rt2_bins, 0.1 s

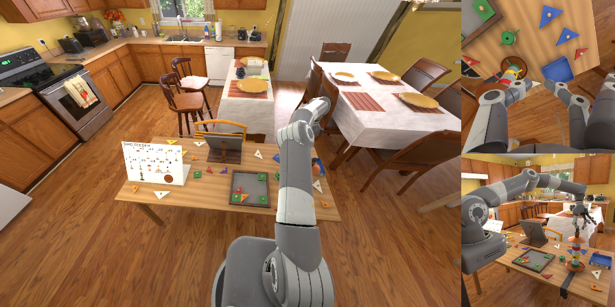R 763 -238 291, -1 -10 -100, 85 -52 4, 23, tips 0 -24 176, 30 125 157, 0 22 179, -30 125 157. Base. Camera 19 165 998, 66 7 -75, 11 -99 0

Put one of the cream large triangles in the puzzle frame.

0 120 111 128 128 128 94 217 128 128 128 128 128 128 128 128 128 128 128 128 128 128 128
